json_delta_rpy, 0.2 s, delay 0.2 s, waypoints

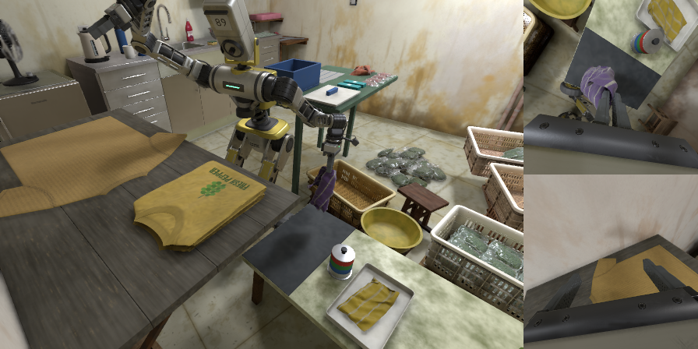R 515 -226 900, 81 -35 -46, -39 -92 1, 110. L 52 457 359, 18 5 -98, 98 7 19, 7. Base. Camera 1018 773 1003, -68 -47 -56, -56 83 -2

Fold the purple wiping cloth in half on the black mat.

{"right": {"position": {"x": 0.0, "y": 0.0, "z": 0.1}}, "left": {"position": {"x": -31.0, "y": -46.9, "z": -39.2}, "rotation": {"roll": -9.7, "pitch": 6.3, "yaw": 2.0}}, "base": {"forward": -0.1, "left": 0.4, "turn_left": 0.0}}
